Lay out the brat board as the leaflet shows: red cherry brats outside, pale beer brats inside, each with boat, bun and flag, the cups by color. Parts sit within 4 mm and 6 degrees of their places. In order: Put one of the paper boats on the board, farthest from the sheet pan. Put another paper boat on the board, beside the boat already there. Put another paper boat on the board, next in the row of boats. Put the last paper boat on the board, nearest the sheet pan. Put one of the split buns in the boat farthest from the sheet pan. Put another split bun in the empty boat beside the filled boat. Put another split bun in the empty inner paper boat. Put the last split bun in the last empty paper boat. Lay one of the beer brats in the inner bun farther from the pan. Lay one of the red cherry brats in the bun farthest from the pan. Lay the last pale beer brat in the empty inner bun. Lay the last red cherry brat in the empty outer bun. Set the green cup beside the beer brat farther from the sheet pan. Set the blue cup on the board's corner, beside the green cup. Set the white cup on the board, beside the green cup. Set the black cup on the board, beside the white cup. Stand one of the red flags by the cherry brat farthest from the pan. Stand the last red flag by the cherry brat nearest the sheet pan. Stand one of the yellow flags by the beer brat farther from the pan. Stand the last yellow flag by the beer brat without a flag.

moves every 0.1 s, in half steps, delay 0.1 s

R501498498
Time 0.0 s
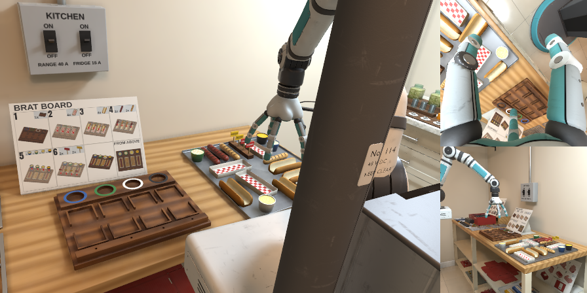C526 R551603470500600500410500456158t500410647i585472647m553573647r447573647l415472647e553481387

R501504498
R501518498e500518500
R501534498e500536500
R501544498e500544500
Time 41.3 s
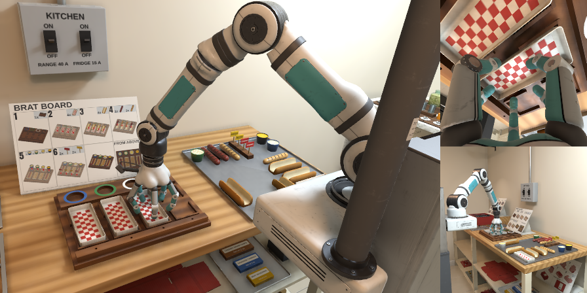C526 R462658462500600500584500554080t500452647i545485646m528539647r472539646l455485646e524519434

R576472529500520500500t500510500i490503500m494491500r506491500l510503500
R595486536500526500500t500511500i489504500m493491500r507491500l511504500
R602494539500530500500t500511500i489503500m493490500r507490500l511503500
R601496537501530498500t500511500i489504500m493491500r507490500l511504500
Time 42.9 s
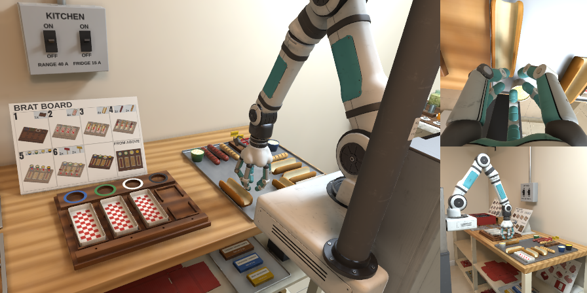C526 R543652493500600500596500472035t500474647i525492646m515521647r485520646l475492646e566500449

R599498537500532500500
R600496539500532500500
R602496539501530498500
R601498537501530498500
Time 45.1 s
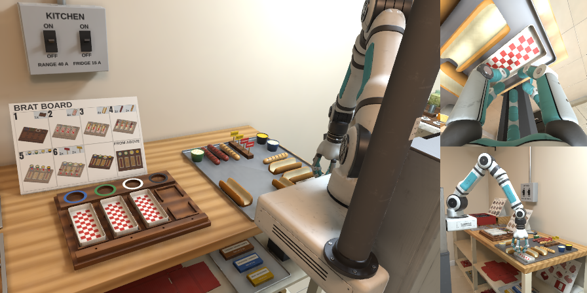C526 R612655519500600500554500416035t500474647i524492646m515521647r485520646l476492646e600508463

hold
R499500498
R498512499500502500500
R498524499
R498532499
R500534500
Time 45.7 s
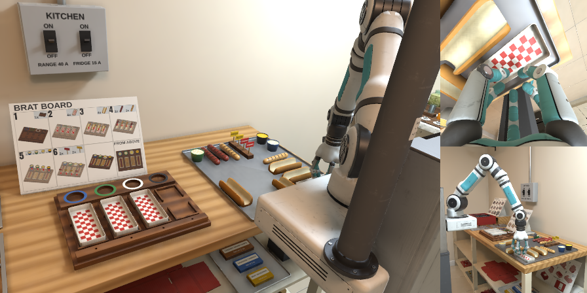C526 R611659519500600500553500415035t500474647i525492646m515521647r485520646l476492646e600510465

R499532498
R499524498
R499512496
hold
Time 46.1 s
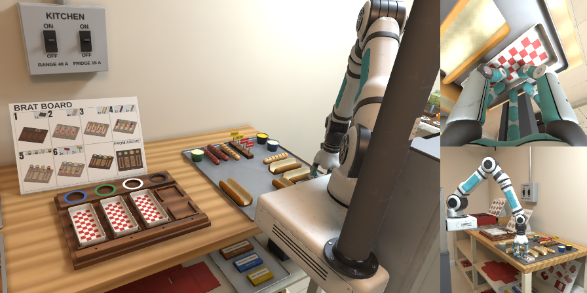C526 R611665519500600500553500415035t500474647i525492646m515521647r485520646l476492646e600514470

hold
Rt500503500i499501500m499498500r501499500l501501500
Rt500506499i496502500m497495499r503497500l504502500
Ri495502500
Rt500505500i495501500m497495500r503496500l505501500
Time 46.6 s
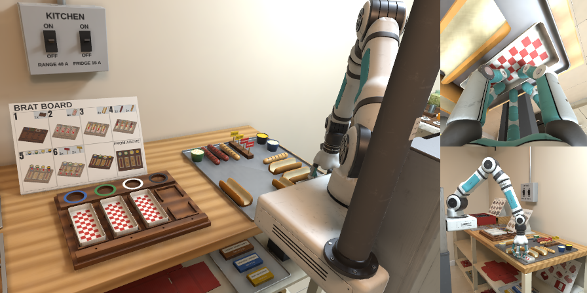C526 R611665519500600500553500415029t500479646i523493647m513518647r486519647l477493647e600514470

Rt500504500i495501500m497496500r503496500l505501500
Rt500504500i495501500m497496500r503496500l505501500
Rt500505500i495502500m497496500r503496500l505502500
Rt500504500i495502500m497496500r503496500l505502500
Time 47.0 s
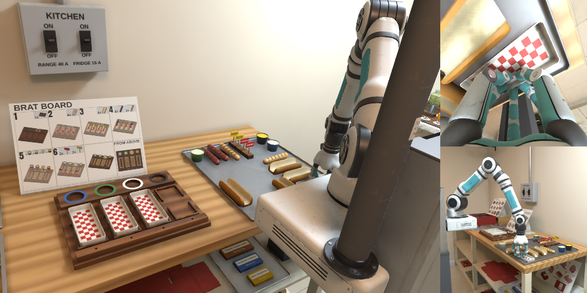C526 R611665519500600500553500415018t500484646i517494647m510514647r490515647l483494647e600514470

Rt500504500i495502500m497496500r503496500l505502500
Rt500505500i494502500m500499500r503495500l506502500
Ri494502499m500500499r500499499l506502499
Rt500505500i493503499r500500499l507503499
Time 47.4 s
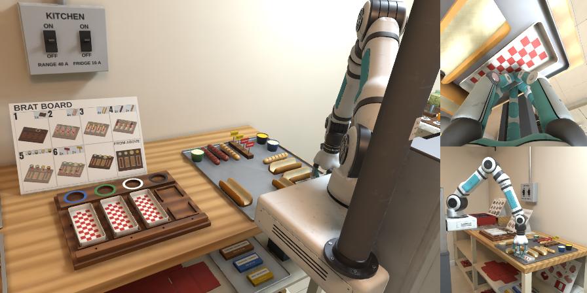C526 R611665519500600500553500415011t500488647i513495648m508512648r492512648l487495648e600514470

Rt500506499i491503500l508503500
Rt500506499i491503500l509503500
Rt500504497i492502495m497495497r503494497l508502495
Ri492502493m497494497r504493497
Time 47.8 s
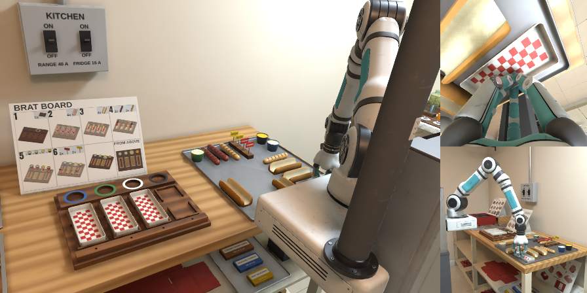C526 R611665519500600500553500415012t500491648i510497651m509514647r491514647l489497650e600514470

hold
hold
Ri493503495l506503495
R502496499i494503496l506503496
R502484499
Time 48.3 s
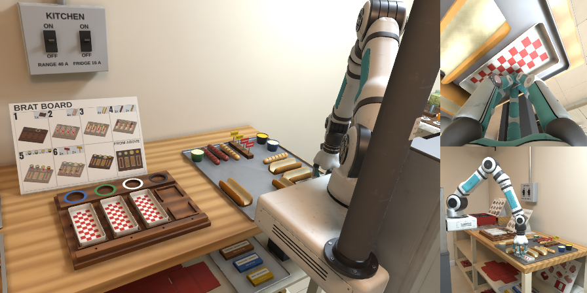C526 R611665519500600500553500415009t500491647i510497648m508512646r493512647l490497648e600514470

R499468498t500503498i494503496
R499450496500496500500
R499434498500490500500l506503496
R499414498500482500500
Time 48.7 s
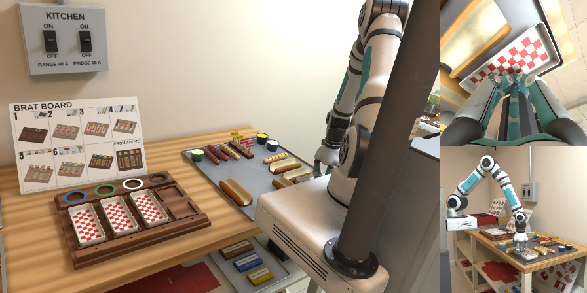C526 R611659519500600500554500416009t500491646i511497648m508512646r493512647l489497648e600510466

R493404496500474500500r502495497l505503496
R470410488500470500500t500503498
R443428480498468501500i495503496
R418458474498470501500
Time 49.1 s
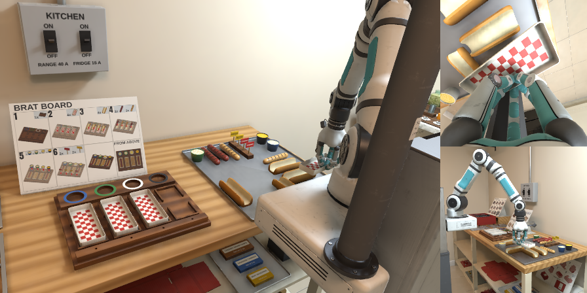C526 R608640518500600501568500427009t500491646i511497648m508512646r493512647l489497647e596500453

R405488472498470501500
R402504468501470502500i495504497l505504497
R402510468501470502500
R402512467499470502500t500502498
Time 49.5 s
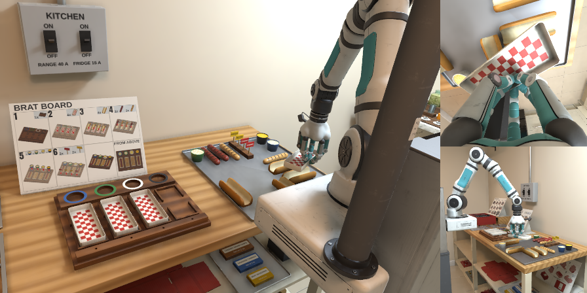C526 R588635513501600500583500445009t500491646i511497647m508512646r493512646l489497647e588495446

R400512469499468502500l504504497
R400510469501468502500
R400510469501470502500
R402512468501470502500
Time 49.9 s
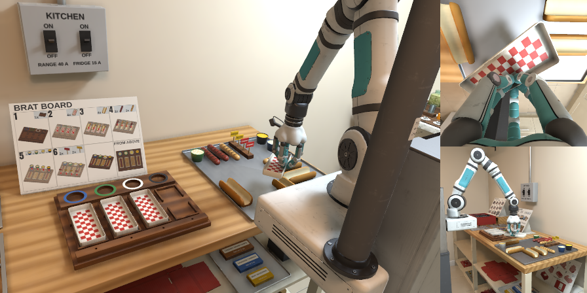C526 R563638505501600500595500469009t500491645i511497647m508512646r493512646l489497647e577495444

R402512468501470502500
R402512468499470502500
R402512468499470502500i496504497
R401512471501470502500
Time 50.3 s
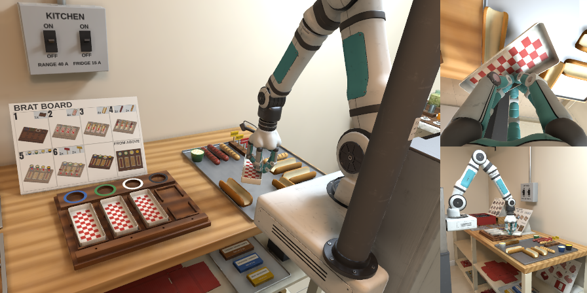C526 R544641499501600500599499489009t500491645i511497647m508512646r493512646l489497647e570496444

R401512471501470502500
R402510468499470502500
R402510468499470502500
R403510470501468502500
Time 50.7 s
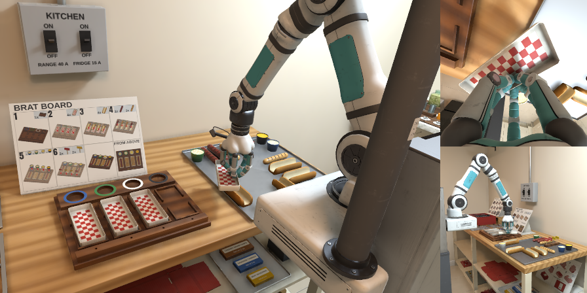C526 R519644492501600500599500515009t500491645i511497647m508512646r493512646l489497647e556500443

R403512470501468502500
R403514470499470502500t500502499
R405516470499470502500l503504498
R414524474501472502500
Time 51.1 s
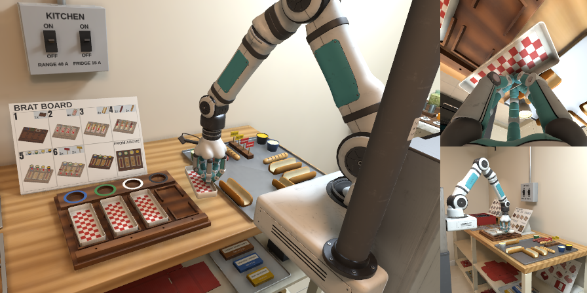C526 R500647486500600500593500535009t500491645i511497647m508512646r493512646l489497647e547505443

R430534478501476502500
R457536487501484502500
R482530495501492502500
R498514499
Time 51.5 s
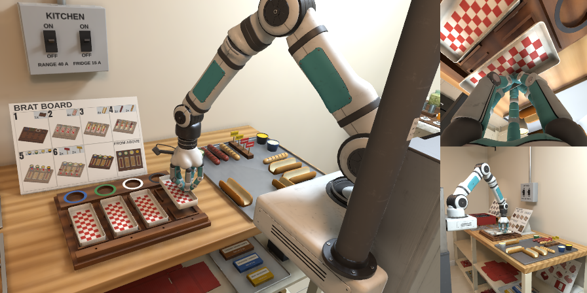C526 R484654481501600500586499552009t500490645i511497647m508512646r493512646l489497647e536512443

R502502499
R504498499
hold
hold
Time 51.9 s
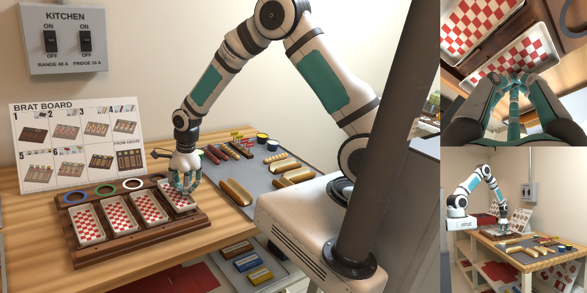C526 R483656481500600500585500553009t500490645i511497647m508512646r493512646l489497647e535513444

hold
R504498501i497505498
hold
R504496501
hold
Ri497504497l503505498
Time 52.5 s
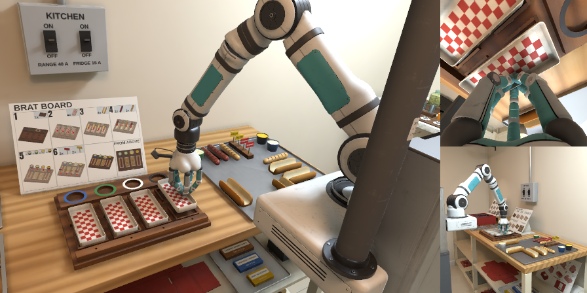C526 R483656481500600500585500553009t500490645i511497648m508512646r493512646l489497647e535513444

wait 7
Rt500501499
hold
Ri497505498
hold
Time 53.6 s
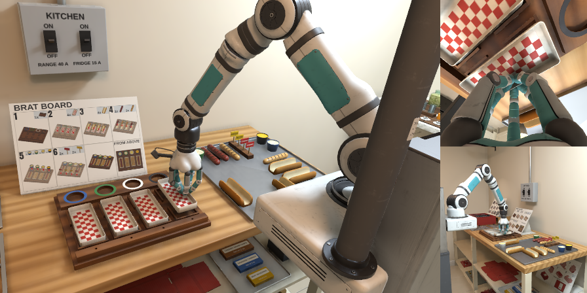C526 R483656481500600500585500553009t500490645i511497647m508512646r493512647l489497647e535513444

Rt500502499
hold
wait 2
R502508499498498501500
R500516500
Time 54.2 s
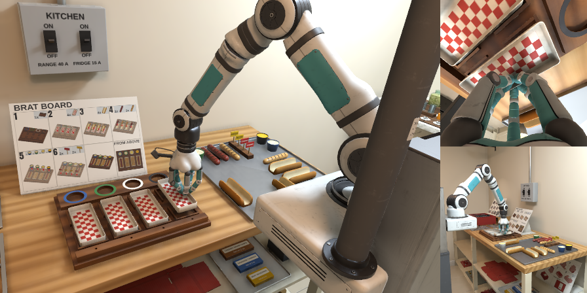C526 R483656481500600500585500553009t500490645i511497647m508512646r493512647l489497647e535514444

R500520500
R501520498
R503516497
R504512499l502505498
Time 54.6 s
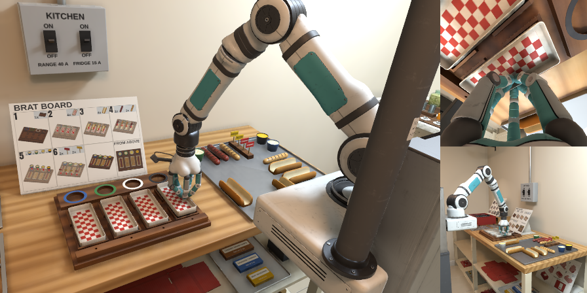C526 R483660481500600499585500553009t500490645i511497647m508512646r493512647l489497647e533516445

R502506499t500497500i501503499m500498499r500498499l498503499
Rt500490501i509500500m503503500r497503500l490501500
Rt500486501i514499500m505506500r495506500l486499500
Ri513498500m506506500r494506500l487498500
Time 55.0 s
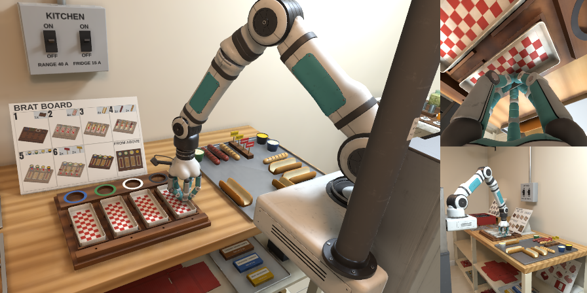C526 R483662481500600499585500553013t500487645i513497647m508513646r492513647l487497647e533517446

Ri509497500l491497500
Ri502498500r498502500l497498500
Rm500500501l501499500
Rt500501500i498499500
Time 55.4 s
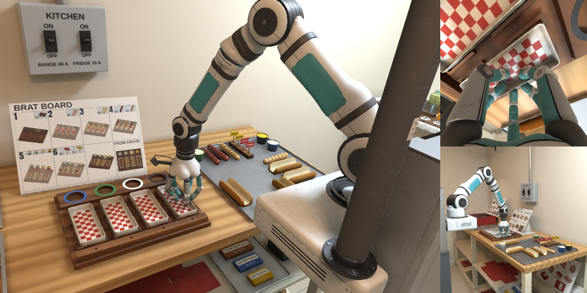C526 R483662481500600499585500553031t500476646i524494647m514519647r487518646l475494647e533517446

Rl502499500
Rl502499500
R502496501t500499500i500499500m501501499r499501500l500499500
R502484501
R506470500500498500500t500498500i502499500m502502500r499502500l498499500
R525462510500494500500t500495500i504498500m503505500r497504500l496498500
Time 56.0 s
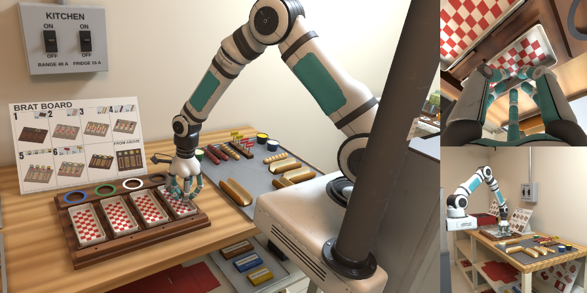C526 R483659481500600500584500554032t500475646i523493647m514519646r486519646l476493647e534515445

R547462520500486500500t500492500i507497500m505507500r495507500l493497500
R565472532500476500500t500490500i510497500m506509500r494509500l490496500
R579482541500468500500t500489500i511496500m507509500r493509500l489496500
R586490543500466500500t500489500i512496500m507510500r493510500l489496500
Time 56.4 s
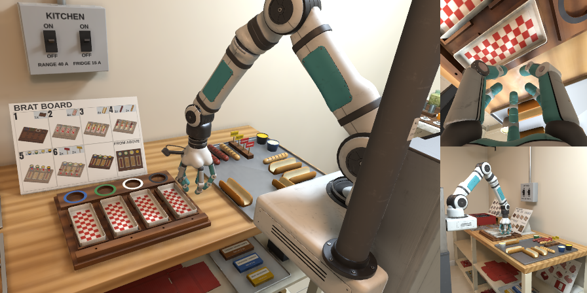C526 R494653487500600500576501565050t500466646i531490647m519526646r481527646l469490647e540511446

R586494543500466500500i508497500
R586494543502464499500
R586494543501464498500
R586494543499464498500l499500500
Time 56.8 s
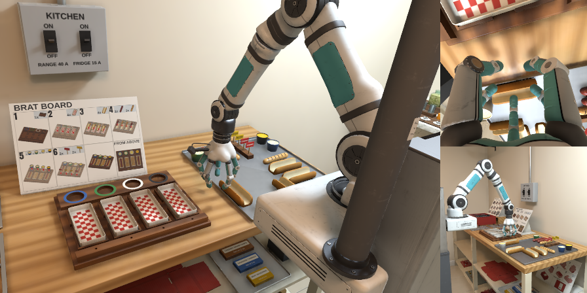C526 R513652496499600500556500583069t500457646i540487647m525535646r475535646l460487647e550507450

R587494545500464500500
R586494543502466499500
R586494543502466499500
R586494543502464499500
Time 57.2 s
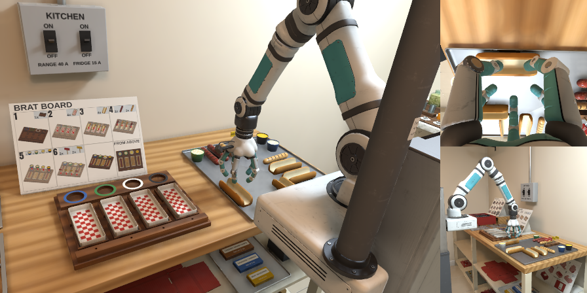C526 R531651506500600500532500595070t500457646i541487647m525535646r475535646l459487647e559505454

R586494543500464500500
R586494543499464498500
R586496543501464498500
R586496543502464499500
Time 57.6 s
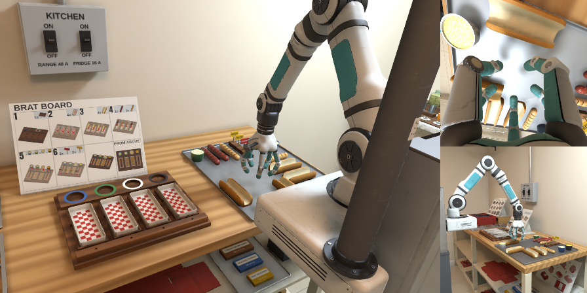C526 R550650516500600500505500600070t500457646i541487647m525535646r475535646l459487647e569505458

R586494543502466499500
R584494543501466498500
R584494542499464498500
R584494543500464500500
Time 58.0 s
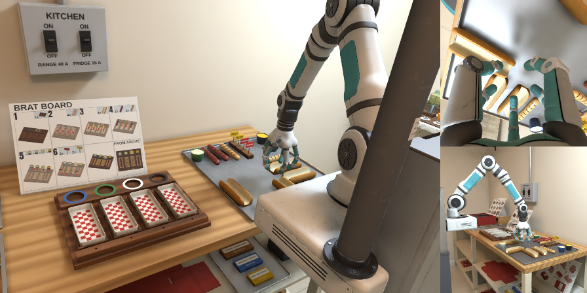C526 R569649526500600500478500598070t500457646i541487647m525535646r475535646l459487647e578507462

R586496543502466499500
R583502540501466498500
R574506536499468498500
R550510526500480500500
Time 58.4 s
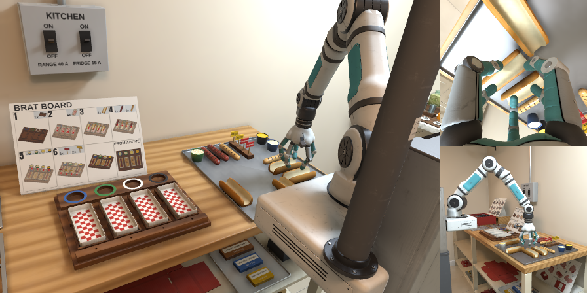C526 R589650536500600500451500587070t500457646i541487647m525535646r475535646l459487647e588511468

R528514513502490499500
R514510505
hold
R499498498
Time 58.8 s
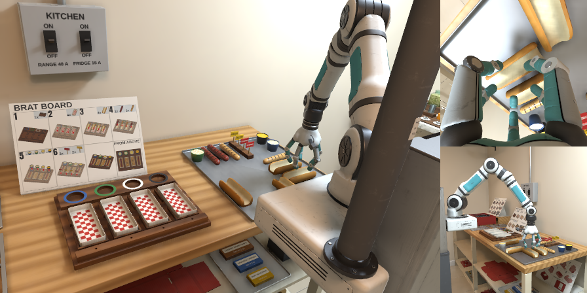C526 R593652538500600500447500585070t500457646i541487647m525535646r475535646l459487647e590513470

hold
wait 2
R499498496
R497498497
hold
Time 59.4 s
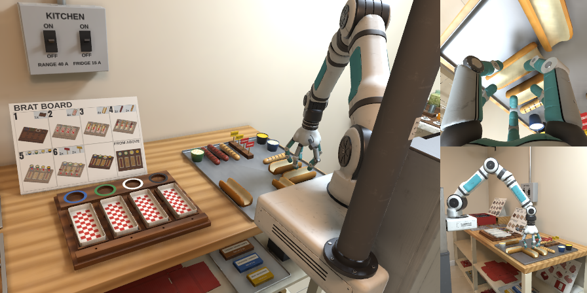C526 R593652538500600500447500585070t500457646i541487647m525535646r475535646l459487647e590513470

hold
hold
R501510496
R501522496
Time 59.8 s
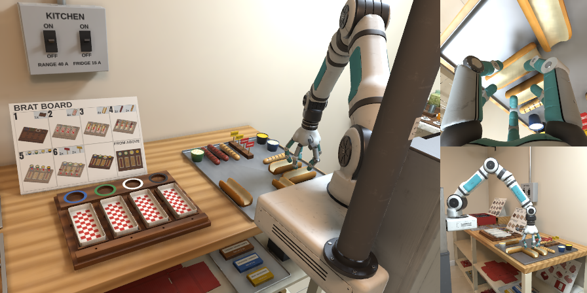C526 R593652538500600501447499585070t500457646i541487647m525535646r475535646l459487647e590513470

R501530498498502501500
R501530498
R501526498
R499518498
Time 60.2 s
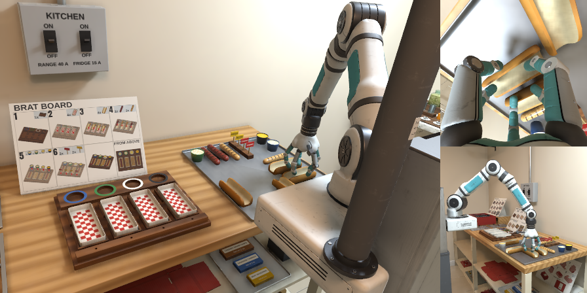C526 R593659538500600499448500585070t500457646i541487647m525535646r475535646l459487647e590517473

R499514498
R499514498
R501508498
hold
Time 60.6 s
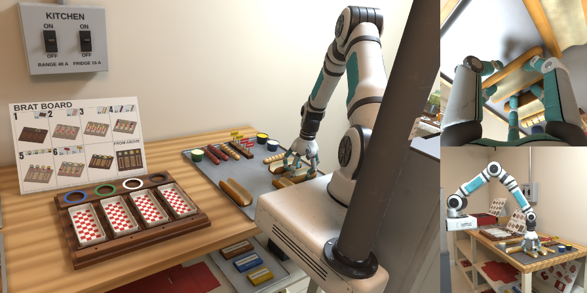C526 R593663538500600499448500585070t500457646i541487647m525535646r475535646l459487647e590519475

hold
Rt500501500i498501500m499499500r501499500l502501500
R499498498t500504500i495502500m497496500r503496500l505502500
Rt500508500i492503500m495493500r505493500l508503500
Rt500510500m494492500r506491500l505501500
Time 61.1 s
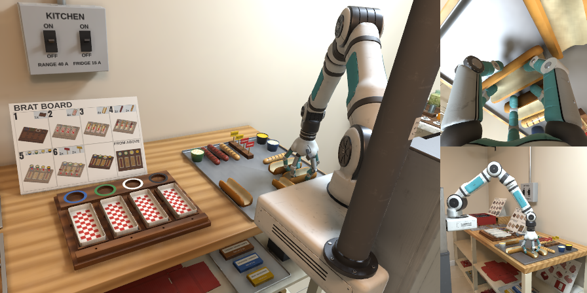C526 R593663538500600500448500585065t500460646i538488647m524533646r476533646l462488647e590519476

Rt500504500i495502500m497496500r502496500l505501500
Rt500499500m500499500r500499500
Rt500503499i496501498m498496498r503496498l505502498
hold
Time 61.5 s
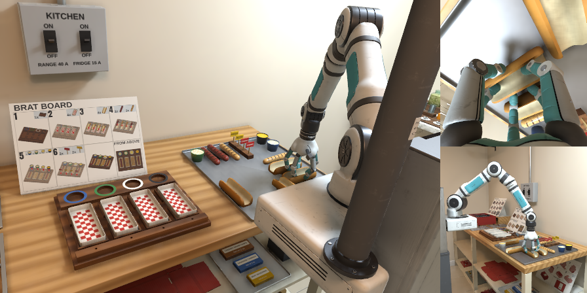C526 R593663538500600500448500585056t500464647i532490647m521529647r479529647l467489647e590519475

Rt500505499i497501499l503501499
hold
Rr501497500
hold
hold
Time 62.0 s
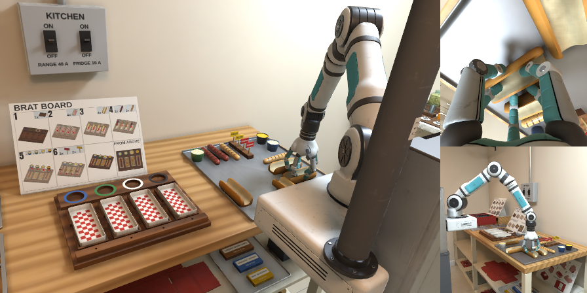C526 R593663538500600499448500585053t500465646i529491645m520528646r481528646l471491645e590519476

R499484498
R499466498
R499446498502496499500
R494432493500492500500t500504499i499500500m498497500r502496499l502501500
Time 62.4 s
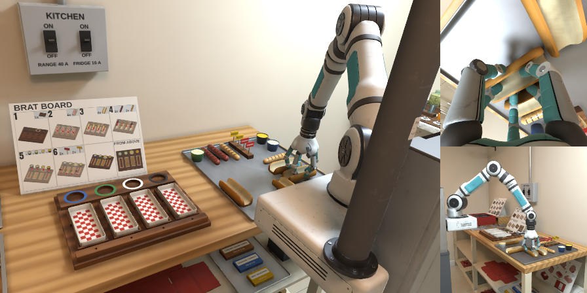C526 R593659538500600500448500585052t500465646i528491645m520527646r481527647l471491645e590517474

R470424481500486500500
R445430467500478500500
R424452456500476500500
R412478449498476501500
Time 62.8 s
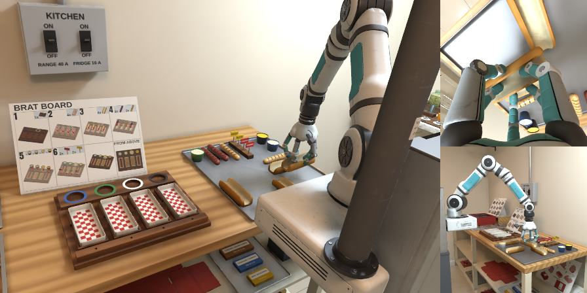C526 R586644534500600500439500579050t500466646i528491645m519526646r481526647l473491645e587507464

R407496447498476501500
R407502447500476500500
R407500447501478502500
R408500444501478502500
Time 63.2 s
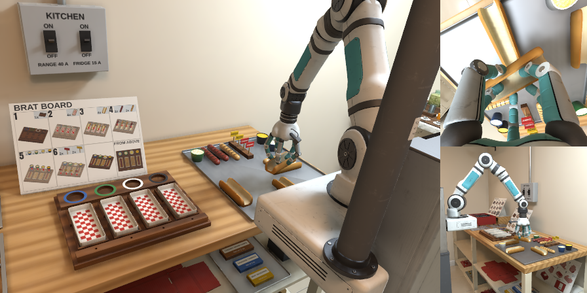C526 R566642523501600500425500566050t500466646i528491645m519526646r481526647l473492645e578503457

R407502447501476502500
R406502445498476501500
R407502447498476501500
R409502446501476502500m500498500r501497499
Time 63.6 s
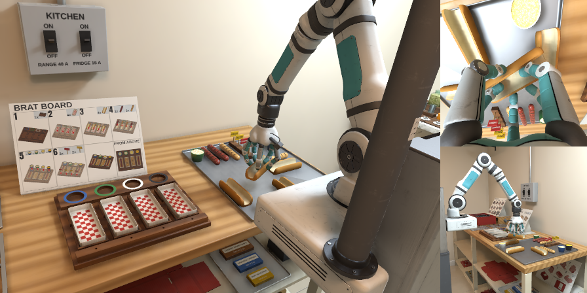C526 R545643511500600500415500552049t500466646i528491645m519526646r481526647l473492645e569501452

R409502446501476502500
R407500447499476502500
R407502448499478502500
R407502448499478502500
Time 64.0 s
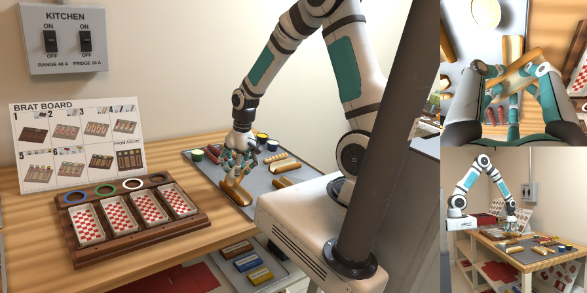C526 R524644499500600500407500535049t500466646i528491645m519526647r481526646l473492645e560501447

R409502446501476502500
R409502446501476502500
R409500448498476501500
R409500448498476501500
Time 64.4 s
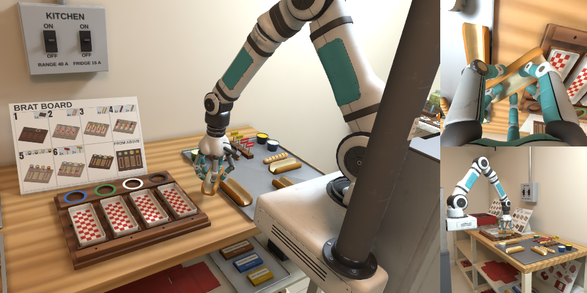C526 R503644488500600501402500518049t500466646i528491645m519526647r481526646l473492645e550503442

R409502448499476502500
R409502446501478502500
R409500446501478502500
R409500446499476502500
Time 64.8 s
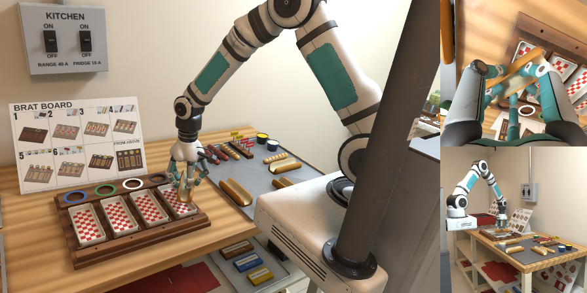C526 R482645476500600500400500500049t500466646i528491645m519526647r481526646l473492645e539507438

R409502448498476501500
R407502448500476500500
R407502447501476502500
R409500446499476502500
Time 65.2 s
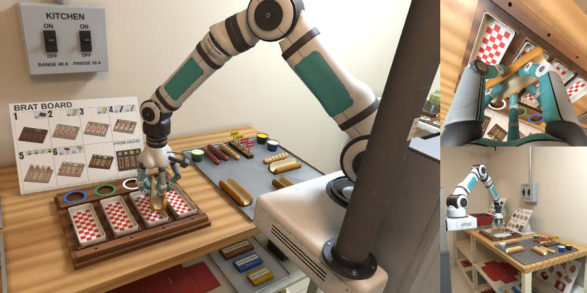C526 R461646465501600500402501482049t500466646i528491645m519526647r481526646l473492645e529514433

R411500447499476502500
R409500448501478502500
R407502447501478502500
R409502448501476502500
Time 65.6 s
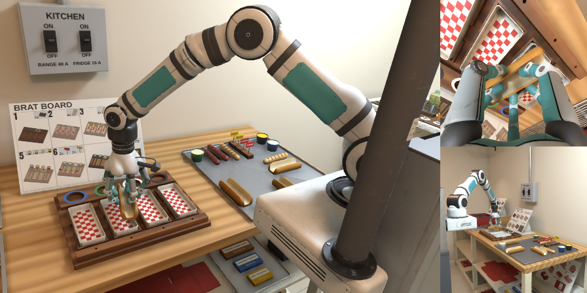C526 R437647451500600500407500463049t500466646i528491645m519526647r481526646l473492645e516526427

R416506450501478502500
R426510456499480502500
R448516469498486501500
R472516483m500498499r500497499
